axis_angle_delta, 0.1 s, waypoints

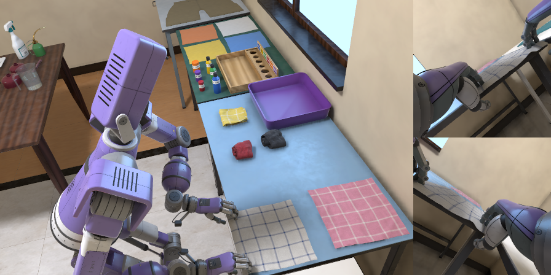R 387 -217 756, 59 5 -80, 80 6 59, 41, tips 15 18 124, 21 75 125, 4 75 125, -12 76 122. L 372 -16 754, 57 -10 -81, -80 15 -58, 43, tips 15 -21 124, 21 -79 126, 4 -80 125, -12 -75 122. Base. Camera 367 -804 1876, -2 75 -66, 99 -9 -13

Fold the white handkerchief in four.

right position: 0.1 0.0 -0.2; rotation: -0.07 0.99 -0.11 0.8; gripper: 3.9; thumb: 0.0 0.0 0.0; index: 0.0 -0.1 0.0; middle: 0.0 -0.5 0.0; ring: 0.0 0.0 0.0
left position: -0.2 0.0 0.0; rotation: 0.27 0.96 -0.05 0.6; gripper: 4.1; thumb: 0.0 0.0 0.0; index: 0.0 0.4 0.0; middle: 0.0 0.3 0.0; ring: 0.0 0.0 0.0
base: 0.0 0.0 0.0
